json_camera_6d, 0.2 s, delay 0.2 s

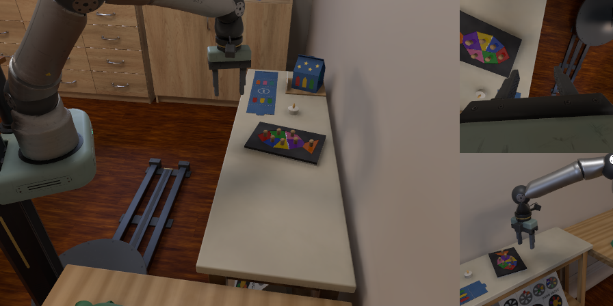R -2 -176 969, 0 81 59, -99 7 -10, 60. Base. Camera 621, 0 -80 -60
{"arm": {"position": [-0.002, -0.176, 0.969], "rotation": [0.124, 0.588, -0.799, -0.992, 0.074, -0.100], "gripper": 0.060}, "base": [0.000, 0.000, 0.000]}

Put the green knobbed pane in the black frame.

{"done": true}
